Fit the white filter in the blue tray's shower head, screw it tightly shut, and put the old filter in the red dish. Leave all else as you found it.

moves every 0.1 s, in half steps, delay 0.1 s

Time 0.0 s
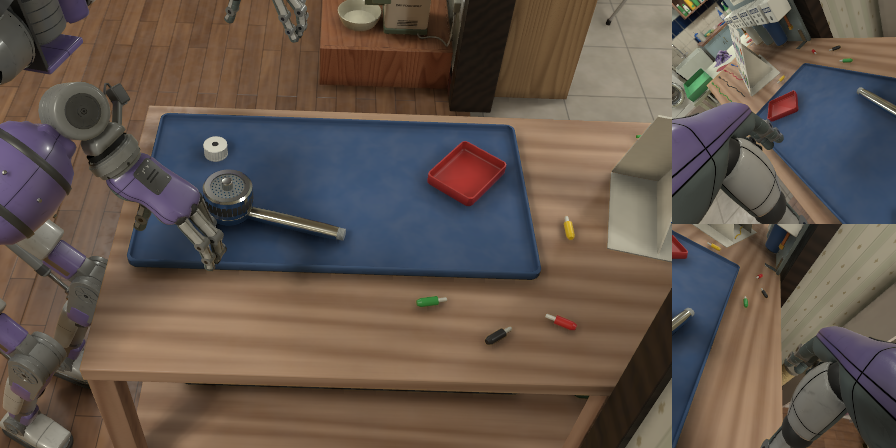C549 R455709422500600500593500464096t515488623i521606624m504606625r487607622e384685378 L477696526500600500407500536096t515512623i521394624m504394625r487393622e431690593

hold
Lm500502500
Li498500500m500519499r500511501
Li496500500m500544485r500542494
Li495500500m501556462r502564467
Lm502542456r503552448
Li498500500m502519468r503525455
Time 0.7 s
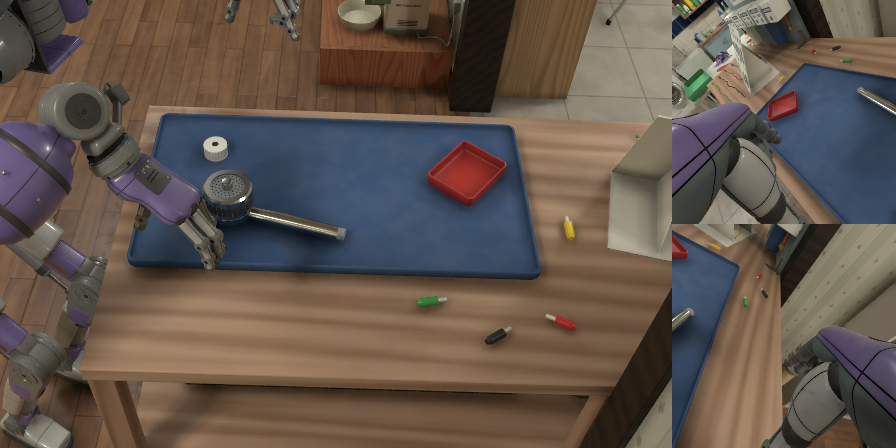C549 R455709422500600500593500464096t515488623i521606624m504606625r487607622e384685378 L477696526500600500407500536076t515512623i517395624m505447600r488449604e431690593

Lr501503475
Lm501501494r500500492
Li500501500m500500495r500499496
R500500497 L499502487499502502500t500494501i500506501
R499502492500498500500 L497506466496504502500t500489501i500511501r500500499
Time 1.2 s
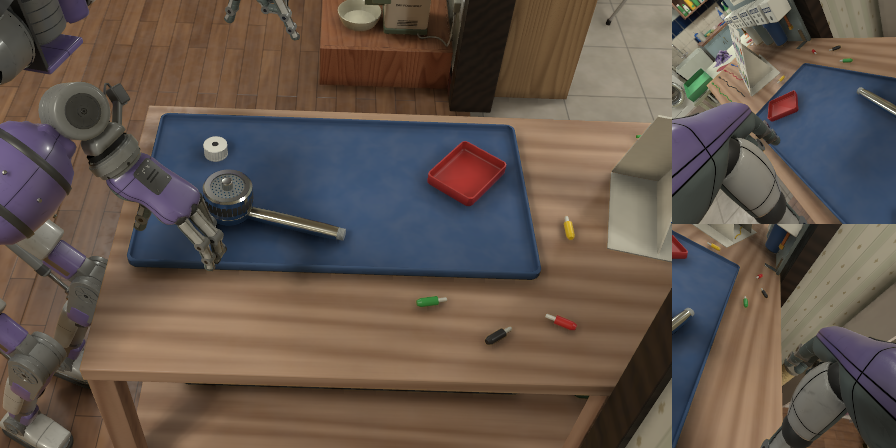C549 R455708422500600500593500464096t515488623i521606624m504606625r487607622e384685378 L477696526500600500407500536071t515512623i516396624m506457575r490460567e431690593

R496504485500496500500 L495512441492506504500t500488501i500515501
R495506482500494500500 L493516417490508508500t500487500i500514500
R496506478500494500500 L491518401487508508500t500487500i500513500
R494508474500494500500 L492520394487510508500t500487500i500513500
R492508470500494500500 L492522394487510508500t500487500i500513500e543500442
